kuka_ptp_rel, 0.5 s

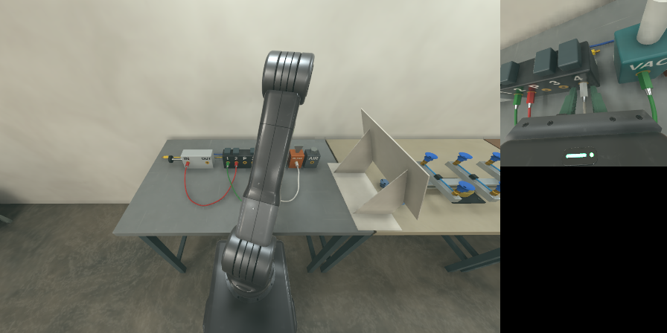R joints 18 45 99 94 24 -99, 581 -70 66, 66 21 -72, 1 -96 -28, 26. Torso joints 523. Base. Head 0 45. Camera -85 -1 708, 71 0 -71, 0 -100 0

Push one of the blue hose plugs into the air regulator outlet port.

PTP_REL {A1 -0.68, A2 -9.05, A3 -6.05, A4 -31.38, A5 2.95, A6 35.08}
